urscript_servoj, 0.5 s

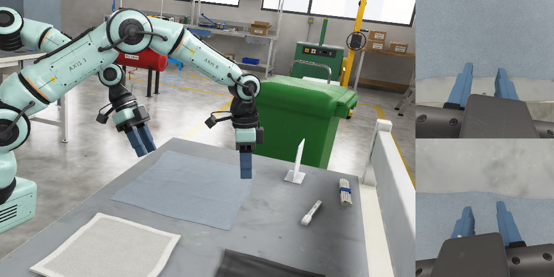R joints 37 26 -20 71 0 54 21, 268 -641 872, 4 -15 -99, -97 -25 0, 35. L joints -36 61 27 76 -27 36 -33, 263 -356 870, -8 -55 -83, -99 15 0, 35. Torso joints 283. Camera -676 -796 1273, 91 26 -32, 31 -95 11
servoj([0.6489, 0.4597, -0.3490, 1.2432, 0.0083, 0.9457, 0.3731]) # right
rq_move(161) # right
servoj([-0.6349, 1.0711, 0.4632, 1.3254, -0.4735, 0.6362, -0.5847]) # left
rq_move(160) # left
set_torso([0.283])

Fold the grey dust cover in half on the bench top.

servoj([0.6745, 0.5509, -0.3368, 1.2317, 0.0338, 0.8674, 0.3657]) # right
servoj([-0.6521, 1.1836, 0.4396, 1.2458, -0.4904, 0.5994, -0.5994]) # left
